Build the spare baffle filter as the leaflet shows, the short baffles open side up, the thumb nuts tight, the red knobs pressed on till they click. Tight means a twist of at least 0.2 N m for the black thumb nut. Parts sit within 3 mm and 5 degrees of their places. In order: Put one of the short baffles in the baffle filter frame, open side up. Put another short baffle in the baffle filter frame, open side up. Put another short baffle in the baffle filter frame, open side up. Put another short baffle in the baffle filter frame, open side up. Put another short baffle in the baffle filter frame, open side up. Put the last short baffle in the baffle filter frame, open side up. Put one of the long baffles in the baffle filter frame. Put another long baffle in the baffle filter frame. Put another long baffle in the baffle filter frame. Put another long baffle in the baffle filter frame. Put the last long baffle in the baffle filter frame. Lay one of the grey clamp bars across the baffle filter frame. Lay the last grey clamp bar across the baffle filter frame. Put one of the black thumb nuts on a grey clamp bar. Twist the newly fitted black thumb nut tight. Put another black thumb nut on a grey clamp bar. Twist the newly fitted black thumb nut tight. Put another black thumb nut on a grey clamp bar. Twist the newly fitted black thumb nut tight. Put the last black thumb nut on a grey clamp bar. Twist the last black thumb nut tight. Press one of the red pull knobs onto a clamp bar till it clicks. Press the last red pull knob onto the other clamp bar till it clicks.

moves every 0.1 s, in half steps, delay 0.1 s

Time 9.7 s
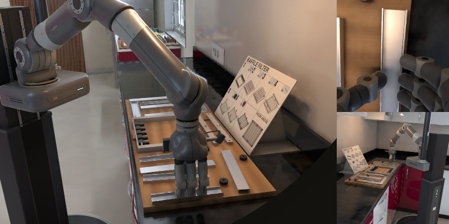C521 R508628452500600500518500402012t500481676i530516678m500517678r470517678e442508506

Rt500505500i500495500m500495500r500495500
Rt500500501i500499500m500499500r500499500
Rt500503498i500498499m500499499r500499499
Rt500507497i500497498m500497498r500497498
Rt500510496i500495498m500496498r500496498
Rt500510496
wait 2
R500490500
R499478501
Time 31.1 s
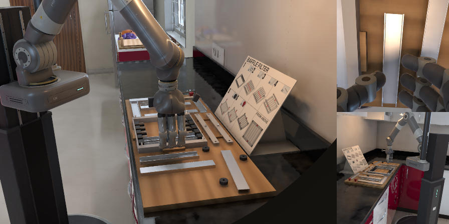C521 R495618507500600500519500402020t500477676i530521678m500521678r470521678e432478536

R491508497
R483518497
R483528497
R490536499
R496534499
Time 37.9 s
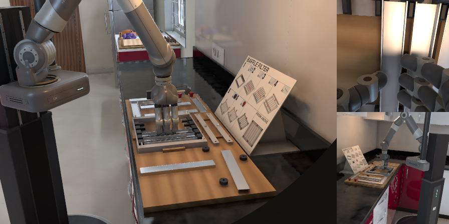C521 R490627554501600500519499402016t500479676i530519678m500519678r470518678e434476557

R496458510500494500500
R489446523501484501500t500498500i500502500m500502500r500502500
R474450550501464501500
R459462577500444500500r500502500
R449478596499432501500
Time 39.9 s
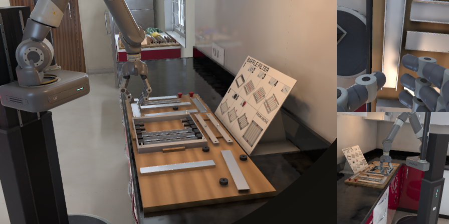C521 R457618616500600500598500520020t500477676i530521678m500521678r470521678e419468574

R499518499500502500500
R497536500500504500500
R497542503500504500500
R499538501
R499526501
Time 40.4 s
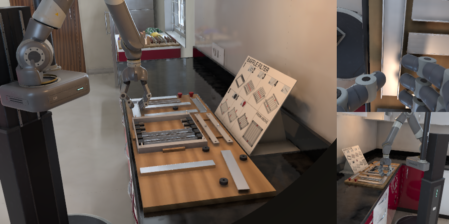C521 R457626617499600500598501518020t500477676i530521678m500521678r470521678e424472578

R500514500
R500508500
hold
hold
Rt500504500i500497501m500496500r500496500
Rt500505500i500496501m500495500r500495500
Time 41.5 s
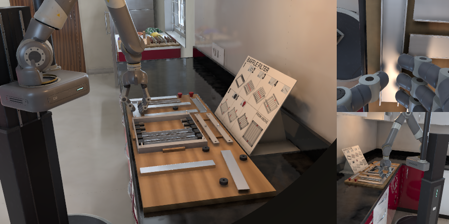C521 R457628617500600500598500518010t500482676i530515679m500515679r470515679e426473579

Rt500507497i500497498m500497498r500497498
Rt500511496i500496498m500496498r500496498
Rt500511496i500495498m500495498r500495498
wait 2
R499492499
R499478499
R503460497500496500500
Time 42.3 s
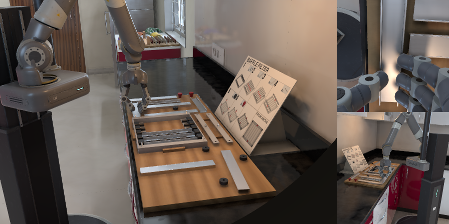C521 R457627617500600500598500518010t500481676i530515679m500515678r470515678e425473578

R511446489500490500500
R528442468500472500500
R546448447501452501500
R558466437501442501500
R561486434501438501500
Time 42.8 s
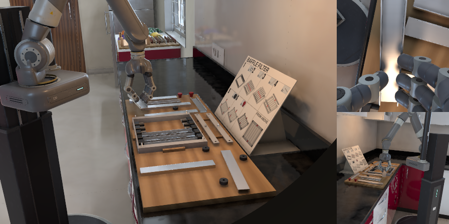C521 R464613608500600501590500544010t500481676i530515679m500515678r470515678e418467568

R561496434501436501500
R563498432501436501500
R561500431501436501500
R560502433500436503500
R561502434500436503500
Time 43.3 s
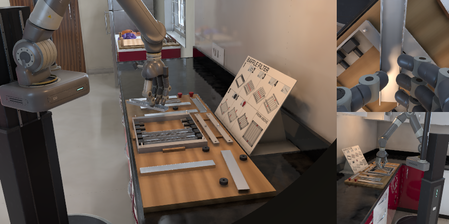C521 R483612588497600502543500590010t500481676i530515679m500515678r470515678e427472550

R561502434501436501500
R558508434500438500500
R556516440499442501500
R545526454499454501500
R532534467500468500500
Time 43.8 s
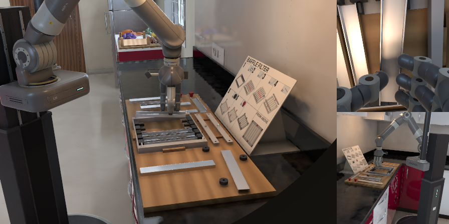C521 R498616571495600500489500599010t500481676i530515679m500515678r470515678e436481538

R515528481500484500500
R504520493499494499500
R500510500
R499502501
hold
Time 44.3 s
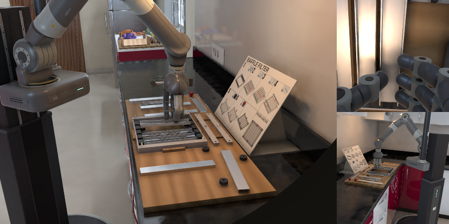C521 R500621569495600499481500598010t500481676i530515679m500515678r470515678e439484537

hold
R499506499
R500512497500502500500
R500512497
R501510499
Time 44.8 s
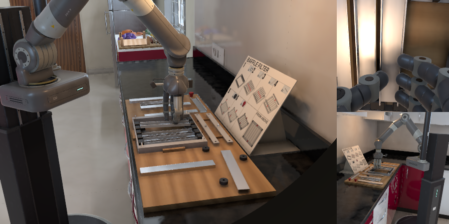C521 R500623569495600499482500598010t500481676i530515679m500515678r470515678e440485536

R501508501
R503504503500500497500
R501504501501500496500
R499504499501500496500
R499508499501500496500
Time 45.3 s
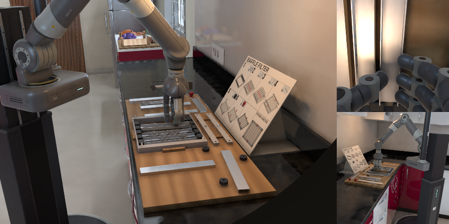C521 R500625569498600500482500598010t500481676i530515679m500515678r470515678e440485536

R497514500500500497500
R497512500
R499508499
R499504499501500499500
hold
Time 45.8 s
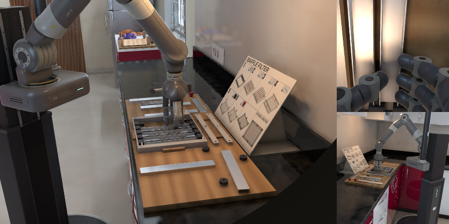C521 R500627569499600500482500598010t500481676i530515679m500515678r470515678e441486536

hold
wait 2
Rt500508497i500497498m500497498r500497498
Rt500502498i500501499m500501499r500501499
Rt500498500i500504500m500504500r500504500
Ri500504500
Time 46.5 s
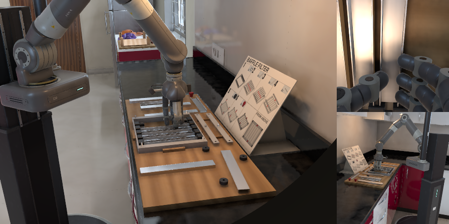C521 R500627569500600500482499598011t500482676i530516678m500516678r470516678e441486536

Rt500497500m500503500r500503500
R500498500t500498500i500501500
R500488500
R501476501
R502462507500504500500
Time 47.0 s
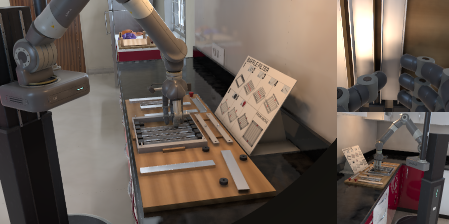C521 R500626569500600500482499598017t500479676i530519678m500519678r470519678e440485536

R507450518500512500500t500498500i500502500m500502500r500502500
R519450544500528500500
R531458572500546500500
R538474593499558501500
R541488601499562501500
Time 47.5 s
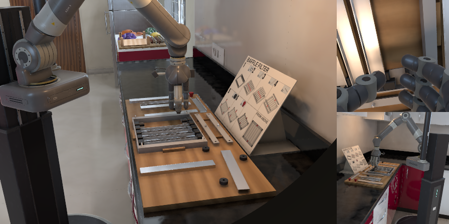C521 R505614581500600500509500600020t500477676i530521678m500521678r470521678e438481543

R541496601500564500500
R543498600500564497500
R541500601500564497500e532534565
R540500603501564499500e531538566
R543502600501564499500
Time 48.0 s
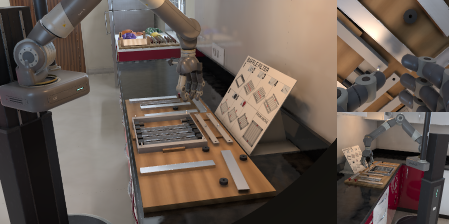C521 R516613609500600500565500576020t500477676i530521678m500521678r470521678e447488562

R541502598501564499500
R538504596501560499500
R534506586500554497500
R527512567499542499500
R519516549501530499500
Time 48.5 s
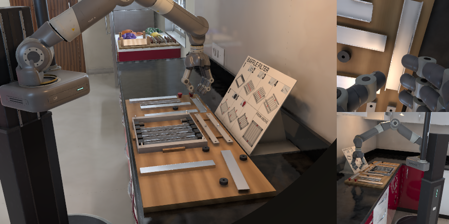C521 R527614634500600500596501529020t500477676i530521678m500521678r470521678e453501582

R513518527501518499500
R506516508
hold
R499502499501500499500
hold
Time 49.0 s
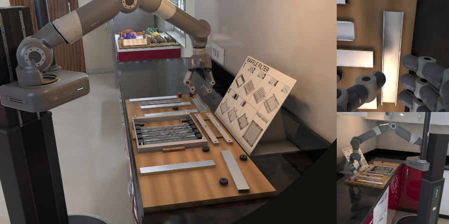C521 R529618640500600500598500518020t500477676i530521678m500521678r470521678e455508588

hold
R500518500
R499536501
R497544500
R500538500
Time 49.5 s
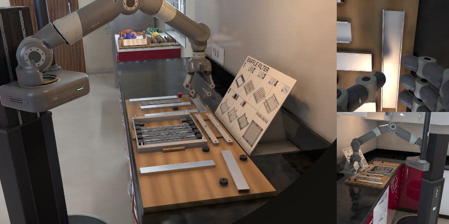C521 R529624640500600500598500518020t500477676i530521678m500521678r470521678e457511589

R499526499
R500514500
R500506500
hold
hold
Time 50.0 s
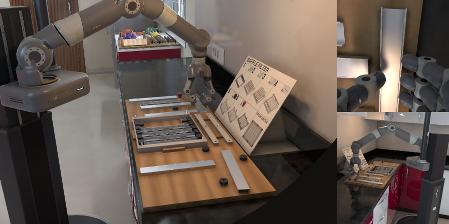C521 R529628640500600500598500518020t500477676i530521678m500521678r470521678e458513589

Rt500504500i500495500m500496500r500496500
Rt500505500m500495500r500495500
Ri500495500
Rt500505500i500494500m500495500r500495500
Rt500505500i500495500m500495500r500495500
Rt500501500i500499500m500495500r500495500
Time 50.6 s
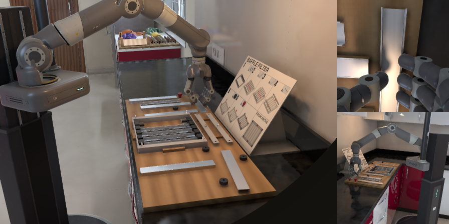C521 R529628640500600500598500518011t500482676i530515679m500516678r470516678e458513589

Rt500503499i500498499m500499499r500499499
Rt500507497i500496498m500497498r500497498
Rt500510496i500494498m500496498r500496498
Rt500511496m500495498r500495498
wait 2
R500492500
R499478499
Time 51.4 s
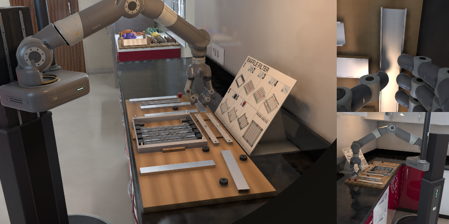C521 R529628640500600500598500518010t500482676i530515679m500515678r470515678e457512589

R496458496499496499500
R490444487500490497500
R474440466503472497500
R455446443504454496500
R444464429504442496500
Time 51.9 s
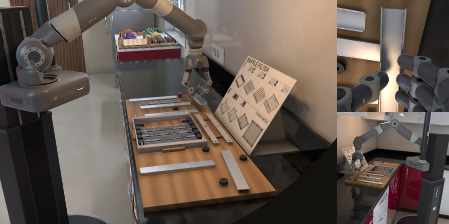C521 R523615633503600502593496538010t500482676i530515679m500515678r470515678e451497580

R439484425504438496500
R442496425507438496500
R442498425507438496500e472460411
R441498423507436498500
R441500423508436500500
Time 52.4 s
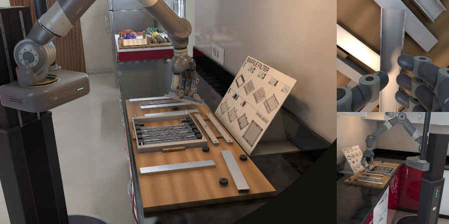C521 R508612614505599510559489580010t500482676i530515679m500515678r470515678e443485562

R442502425508438500500
R442504425507438501500
R444508426509440503500
R448512430509442503500
R458522443506454503500
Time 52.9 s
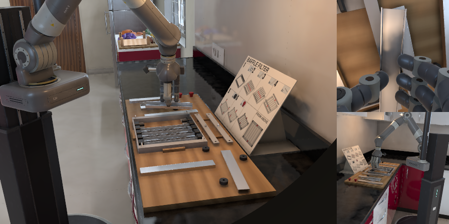C521 R491614592497598519499481598010t500482676i530515679m500515678r470515678e434480534

R470528459504466504500
R484526479501482504500
R494522492500494503500
R499512499
hold
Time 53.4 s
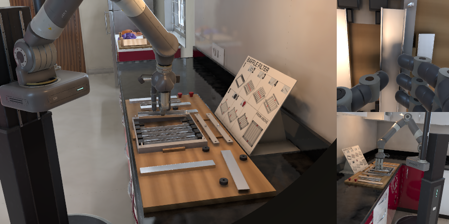C521 R487620586492598520483479596010t500482676i530515679m500515678r470515678e436484528

hold
hold
R500504500
R500510500
R500512500
R500510500
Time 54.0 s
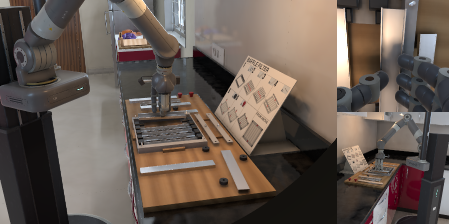C521 R487621586492598520483479596010t500482676i530515679m500515678r470515678e437485528

R501506501
R503504500500500497500
R500506500500500494500
R499508501501500493500
R497508503
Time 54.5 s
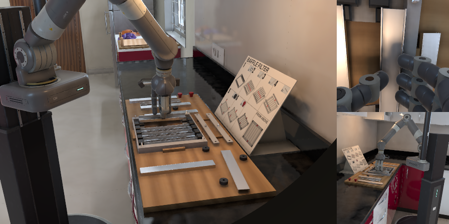C521 R487623587494598520483479596010t500482676i530515679m500515678r470515678e437486528

R499508501
R499510501
R497512500
hold
hold
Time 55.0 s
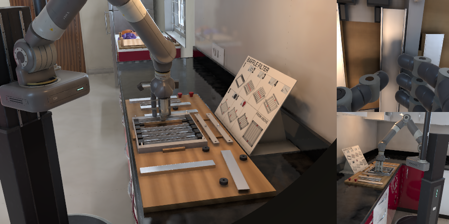C521 R487626587495598521482479596010t500482676i530515679m500515678r470515678e438486529

hold
R500500500t500509496i500495497m500496498r500496498
Rt500505498i500498498m500499499r500499499
Rt500499499i500502499m500502500r500502500
Rt500497500i500503500m500503500r500503500
Rt500497500i500504500m500504500r500504500
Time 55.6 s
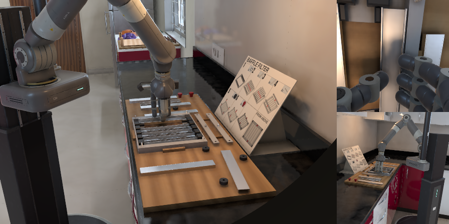C521 R487626587495598521482479596012t500481676i530516678m500516678r470516678e439486529

Ri500503500m500502500r500503500
R500494500m500502500
R500482500r500502501
R499466507499500499500
R499450518r500500501
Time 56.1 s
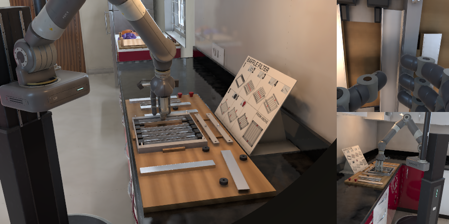C521 R487622587496598520482479596017t500479676i530519678m500519678r470519678e436484529

R497448547496500499500t500498500i500502500m500502500r500501500
R497458581493500499500
R495474609490500499500i500501500
R495488623489498497500
R494496625489498497500
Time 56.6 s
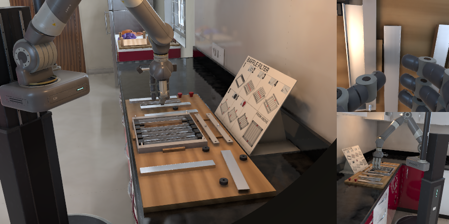C521 R486613607497599514482486597020t500477676i530521678m500521678r470520678e435479541

R494500625489500497500
R495502620489500497500
R495504612489498497500
R494508595490498496500
R496514574493500496500
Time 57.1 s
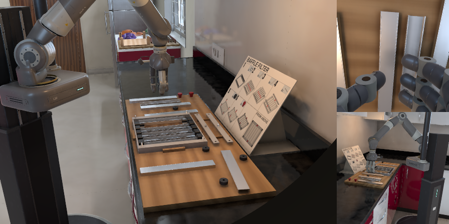C521 R484614639499600503481497598020t500477676i530521678m500521678r470520678e442484568

R497516550
R499518524
R500514506
R499506499500500500500
R499500499
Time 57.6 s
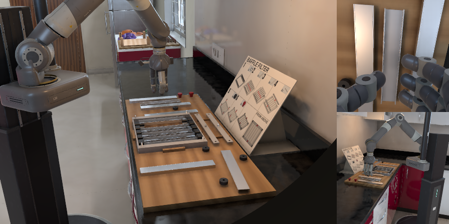C521 R483618648500600500481500598020t500477676i530521678m500521678r470520678e445490579

hold
hold
R499518499
R496536499500502500500
R496544499
R499538499
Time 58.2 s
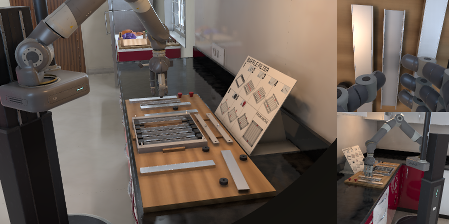C521 R483623648500600500482500598020t500477676i530521678m500521678r470520678e447492580

R499526499
R500514500
R500506500
hold
hold
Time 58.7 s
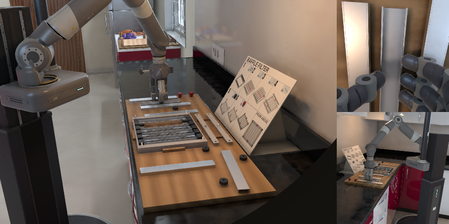C521 R483628648500600500482500598020t500477676i530521678m500521678r470520678e449495581

Rt500506500i500495500m500495500r500494500
hold
Ri500495500m500495500r500494500
Rt500506500i500495500m500495500r500494500
Rt500503500i500495500m500495500r500497500
Rt500501499i500499500m500499500r500499499
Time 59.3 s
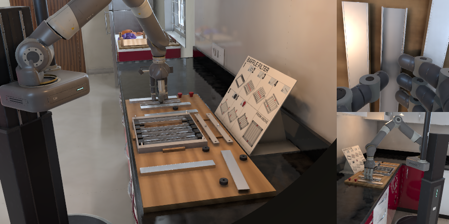C521 R483628648500600500482500598010t500482677i530515679m500515679r470515679e448494581

R500502500500502500500t500505498i500498499m500498499r500496498
Rt500509496i500496498m500497498r500495498
Rt500512495i500495497m500495497r500493497
Ri500495498m500495498
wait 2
R499492499
R499480499
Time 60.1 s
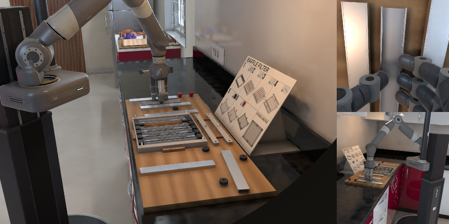C521 R483628648500600500483500598010t500482676i530516678m500516678r470515679e448494581

R500460494
R503446486
R504442459
R504448429e478460440
R507464409500500503500e481466434
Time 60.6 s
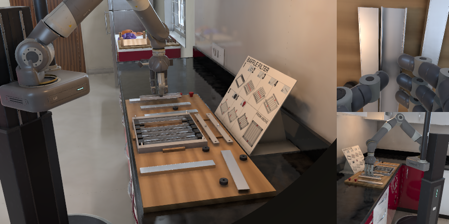C521 R483617644500600500483500598010t500482676i530516678m500516678r470515679e444487576

R510482401e481474437
R508494399
R508498399499500504500
R508500397
R510500398
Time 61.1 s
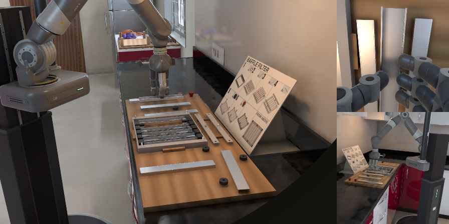C521 R485612614498600500482499598010t500482676i530516678m500516678r470515679e437479555

R508500399499500501500
R505502399497500503500
R508508402
R508516408500500503500
R506524428
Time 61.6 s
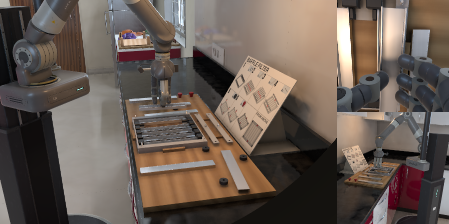C521 R488614587497600500482500598010t500482676i530516678m500516678r470515679e432477543

R503530450499500501500
R501528476
R501520493
R499510499
hold
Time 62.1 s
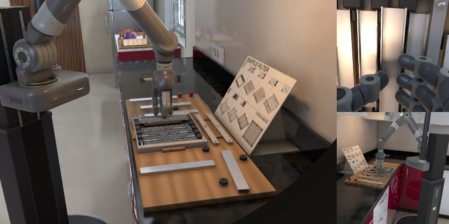C521 R489620578495600500482499598010t500482676i530516678m500516678r470515679e435480540

hold
hold
R500506500
R500512500
R500512500
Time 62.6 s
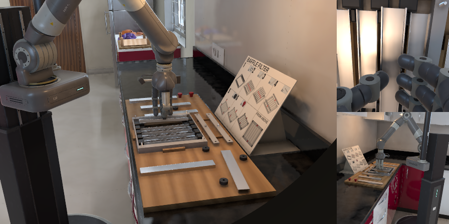C521 R489621578496600500482500598010t500482676i530516678m500516678r470515679e435480540

R500510500
R501508499
R503506500500500497500
R501504501501500496500
R499506501501500493500
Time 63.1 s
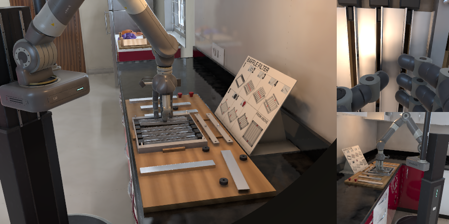C521 R489624578496600499482500598010t500482676i530516678m500516678r470515679e437481540

R499510499
R499514499500498497500
R497512500
R497508500
R499504499
